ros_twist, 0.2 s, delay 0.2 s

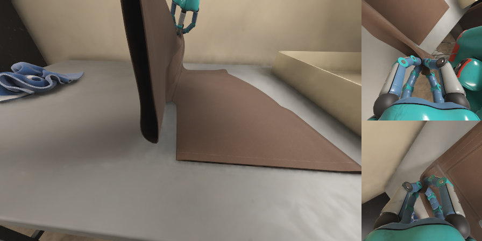R 708 -190 954, 52 12 -85, -80 42 -43, 3, tips 0 -3 123, 13 0 122, 0 14 121, -8 0 124. L 336 -12 1050, -17 -37 -91, -37 -83 41, 2, tips 0 10 122, 11 0 121, 0 -6 123, -10 0 123. Base. Head -17 37. Camera 161 -26 983, 76 -24 -61, -30 -96 0

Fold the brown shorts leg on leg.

right_twist: {linear: {x: -0.041, y: -0.095, z: -0.019}, angular: {x: -0.03, y: 0.17, z: 0.00}}
right_gripper: {position: 0.000}
right_thumb: {thumb_x: 0.000, thumb_y: 0.000, thumb_z: 0.000}
right_index: {index_x: 0.000, index_y: 0.000, index_z: 0.000}
right_middle: {middle_x: 0.000, middle_y: 0.000, middle_z: 0.000}
right_ring: {ring_x: 0.000, ring_y: 0.000, ring_z: 0.000}
left_twist: {linear: {x: -0.055, y: -0.139, z: -0.011}, angular: {x: -0.05, y: 0.02, z: 0.01}}
left_gripper: {position: 0.000}
left_thumb: {thumb_x: 0.000, thumb_y: 0.000, thumb_z: 0.000}
left_index: {index_x: 0.000, index_y: 0.000, index_z: 0.000}
left_middle: {middle_x: 0.000, middle_y: 0.000, middle_z: 0.000}
left_ring: {ring_x: 0.000, ring_y: 0.000, ring_z: 0.000}
cmd_vel: {linear: {x: 0.000, y: 0.000}, angular: {z: 0.00}}
head: {pan: 0.00, tilt: 0.00}
